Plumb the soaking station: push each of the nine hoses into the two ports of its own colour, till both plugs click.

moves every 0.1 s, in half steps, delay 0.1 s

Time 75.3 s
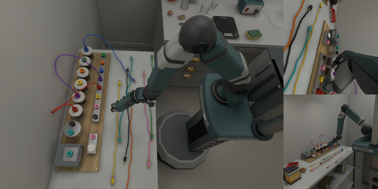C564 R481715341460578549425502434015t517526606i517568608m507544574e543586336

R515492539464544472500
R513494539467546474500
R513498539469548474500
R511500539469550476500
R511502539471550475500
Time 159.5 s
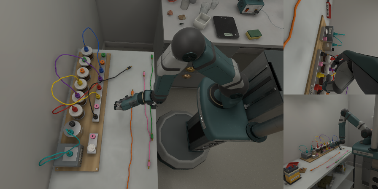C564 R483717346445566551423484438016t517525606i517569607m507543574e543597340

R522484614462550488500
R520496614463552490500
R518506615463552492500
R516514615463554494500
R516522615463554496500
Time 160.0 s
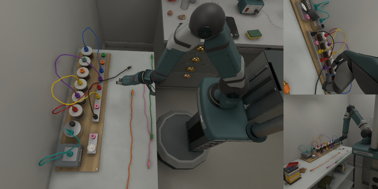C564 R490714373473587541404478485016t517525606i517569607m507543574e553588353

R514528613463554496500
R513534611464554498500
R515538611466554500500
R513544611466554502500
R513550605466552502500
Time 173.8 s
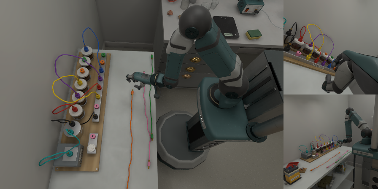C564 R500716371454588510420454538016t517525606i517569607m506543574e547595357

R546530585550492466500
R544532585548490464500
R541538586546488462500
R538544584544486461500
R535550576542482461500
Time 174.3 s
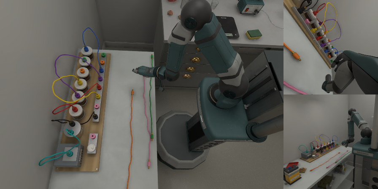C564 R512725394479587545405470513016t517525606i517569607m506543574e550597369

R528554563538480463500
R522556550530480466500
R514550531519488478500
R508542517509494491500
R505524505
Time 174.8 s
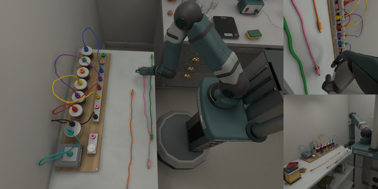C564 R518738407493576565400496494016t517525606i517569607m506543574e548608380

R502508502
hold
hold
R500522500492504499500
R500542500486508498500
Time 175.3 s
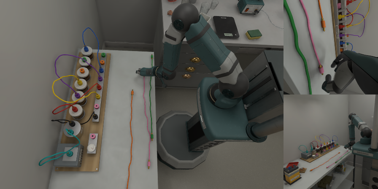C564 R518741408494576565400496495016t517525606i517569607m506543574e547611381

R500546500488508499500
R500534498
R500518498
hold
hold
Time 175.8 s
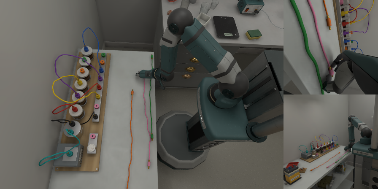C564 R519749408497580560400496499016t517525606i517569607m506543574e544617384

R500502500t501504501i501495501
hold
Ri500495500
Rt501503500i500495500
Ri501495500
Rt501498500i501495500
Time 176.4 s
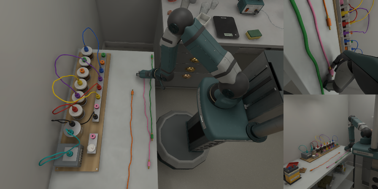C564 R519749408497580560400496499010t517529606i518564608m506543574e544617384

Ri500495500
Ri500495500
Ri501495500
Ri501495500
Ri501495500
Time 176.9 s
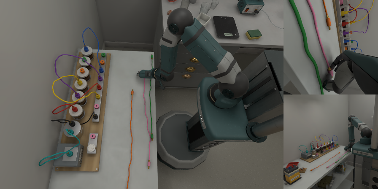C564 R518749408496580560400496499008t517528606i518558608m506543574e544617384

Rt500499500i500495500
Ri500495500
Rt501506498i501496497m500500499
Rt501513496i502491494m500500497
Rt501517493i503487491
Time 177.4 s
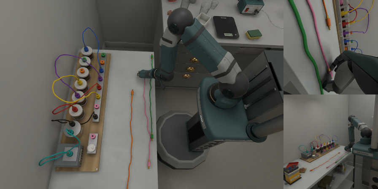C564 R518749408496580560400496499006t518527606i519554608m506543574e544617384

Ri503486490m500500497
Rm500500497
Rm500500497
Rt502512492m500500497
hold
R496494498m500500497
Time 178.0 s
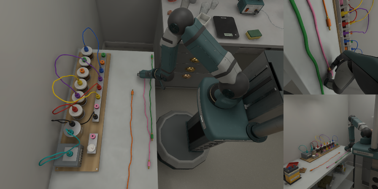C564 R519749407496580560400496499003t517532607i518557609m506544568e544617384

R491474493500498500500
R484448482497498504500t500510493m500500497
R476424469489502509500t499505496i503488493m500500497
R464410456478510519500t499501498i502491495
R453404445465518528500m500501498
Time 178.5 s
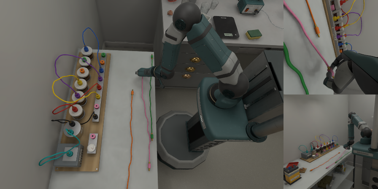C564 R514737403493583555400492500002t519533606i518556608m506544564e547607378

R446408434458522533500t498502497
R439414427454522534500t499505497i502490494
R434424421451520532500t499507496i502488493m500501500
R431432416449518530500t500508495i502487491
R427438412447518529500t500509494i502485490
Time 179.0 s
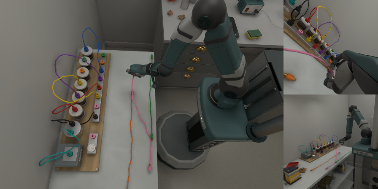C564 R499715384475594523408469526003t518533606i519556608m506545562e556589361

R425442410447516529500t501510494i504484489
R423448409447514527500
R420454407444514523500
R417462409442514521500
R415474412442514519500
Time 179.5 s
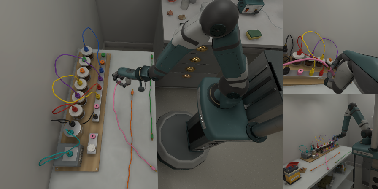C564 R478701359455588483421470554003t518533606i519556608m506545562e559583349

R410496418442516517500
R407522431441518515500
R412556454449518512500
R423592479461516511500
R441606495475512507500
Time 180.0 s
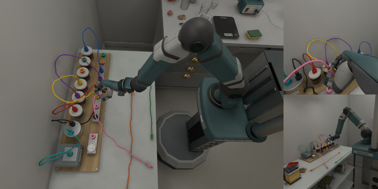C564 R455705341440565454434492575003t518533606i519556608m506545562e546593343

R460600503486506504500
R478580505
R491560505t502514492i504481489
R497540506
R498518504t502513493i504483490
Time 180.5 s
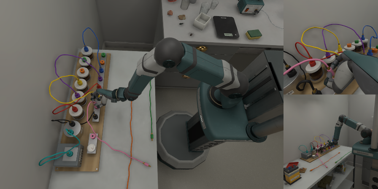C564 R447726341436559451437497578002t518533606i518556609m506545562e530615343

Rt501509495i503486492
Rt500506496i502488494
hold
Rt501507496
R502504500496502502500
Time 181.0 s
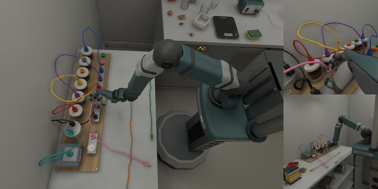C564 R446728341436559451437497578002t516533606i525555610m506545562e529617344

R502512498489506509500
R500520496486506514500
R500522498489504509500
R502518502497502504500
R507514505
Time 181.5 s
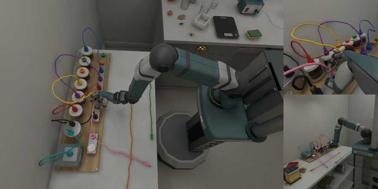C564 R446731341431551449440499580001t516534606i526555610m506545562e526622344

R509514507
R507512505t502508495i495488492
R504510502500500498500t502510494i495486491
R502506500t502511494i497483489
R502506500t502512494i502480487
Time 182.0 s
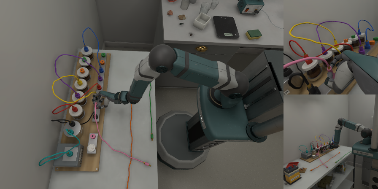C564 R448733342430550449441498580002t517534606i520557611m506545562e526624344

Rt501514492i503479485
R498502500501498492500t501515491i504478484
R498500496510494469500
R495498495515488454500
R500502496510490467500t501514492i504480485
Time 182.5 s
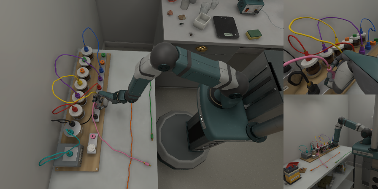C564 R447734341440562450438504579002t516533607i519557611m506545562e527621344

R502506498t501515492i504478484
R504506500t502515492
hold
R504504500500500500500t502514492
hold
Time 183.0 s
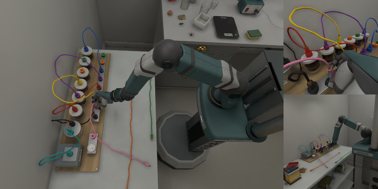C564 R448734341448569450437507577002t515534606i519556611m506545562e529617344

hold
R506510501
R510518501
R510524501
R510528499
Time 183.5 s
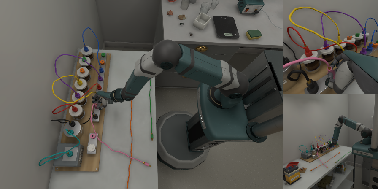C564 R448735341447569450437507577002t515534606i519556610m506545562e529617344

R510532497t501514492
R510534497t504515492i503479486
R510534497
hold
R509534495
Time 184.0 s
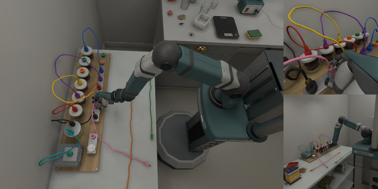C564 R448736341446568451436506577002t516534606i520556609m506545562e528619344

hold
hold
R506516497t502510496i501487493
R502502502t500502499i500497499
R502500502t500498500i500501500
R502500500t500496501i500503499
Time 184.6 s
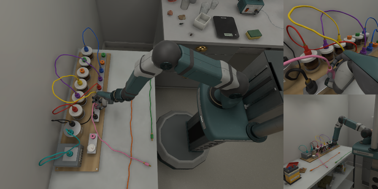C564 R448736341448569451436507577003t516534606i520557610m506545562e528618344

Rt500492499i500510498m500499502
R500500500500500502500t500492501i499510498m500499505
R500494500505496505500t501497500i498509498m500500506
R500490500509494511500t501502500i497504498m500500506
R500488500509494509500m500500506
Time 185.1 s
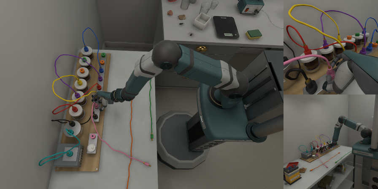C564 R448736341447569451436505577016t516525607i519568608m506544567e528618344

R500490500i498500499m500499505
Ri499499500
R502498500i499498500
Rm500500501
R500500500i499498500
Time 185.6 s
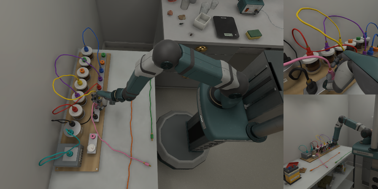C564 R448734341446569452434500575013t517528606i517568607m506544573e529617344

Ri499498501
Rt500501500
Rt500504500i500496501
Rt501504500i501495500
Ri501495500
